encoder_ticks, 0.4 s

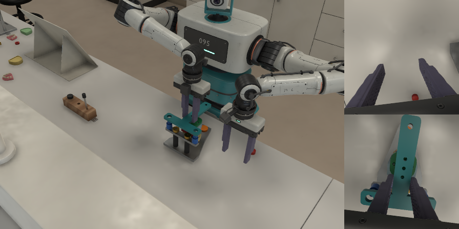R joints 116 -2 -101 99 -66 75 95, 326 81 156, 0 0 -100, 0 100 0, 33. L joints 129 67 -121 116 105 -88 45, 389 320 167, 0 0 -100, 0 -100 0, 71. Torso joints 388. Base. Camera 1139 672 966, -60 -50 -62, -65 76 1
3364,2029,894,3172,1297,2903,3125,33,3512,2808,667,3371,3243,1046,2564,71,388,0,0,2048

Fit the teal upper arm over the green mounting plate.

3354,2028,885,3173,1289,2892,3130,0,3512,2809,667,3371,3243,1046,2564,71,388,0,0,2048
